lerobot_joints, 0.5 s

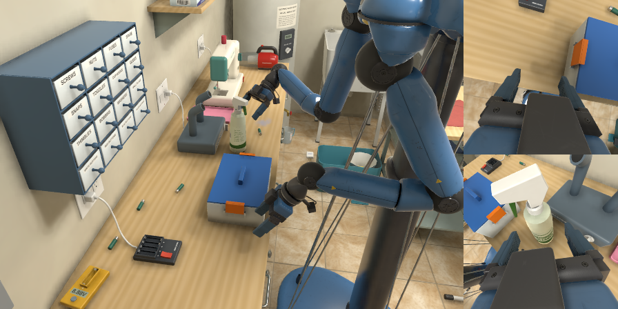R joints 50 6 98 55 -106 -84, 448 -383 166, 53 60 -60, 75 -66 0, 94. L joints -8 -40 133 -7 -58 13, 322 208 112, 59 3 -81, 6 -100 0, 80. Torso joints 829. Base. Camera 258 1009 884, 15 -82 -55, -98 -18 0
{"right_j1.pos": 50.3, "right_j2.pos": 6.2, "right_j3.pos": 98.3, "right_j4.pos": 55.3, "right_j5.pos": -105.8, "right_j6.pos": -83.7, "right_grip.pos": 100, "left_j1.pos": -7.6, "left_j2.pos": -40.3, "left_j3.pos": 133.4, "left_j4.pos": -7.5, "left_j5.pos": -57.8, "left_j6.pos": 13.0, "left_grip.pos": 85, "t1.pos": 829.4, "forward.pos": 0.0, "left.pos": 0.0, "turn_left.pos": 0.0}

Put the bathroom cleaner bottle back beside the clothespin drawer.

{"right_j1.pos": 55.2, "right_j2.pos": 8.1, "right_j3.pos": 100.8, "right_j4.pos": 57.1, "right_j5.pos": -112.3, "right_j6.pos": -82.4, "right_grip.pos": 100, "left_j1.pos": -7.6, "left_j2.pos": -40.3, "left_j3.pos": 133.4, "left_j4.pos": -7.4, "left_j5.pos": -57.8, "left_j6.pos": 13.0, "left_grip.pos": 85, "t1.pos": 829.4, "forward.pos": 0.0, "left.pos": -0.1, "turn_left.pos": 0.0}
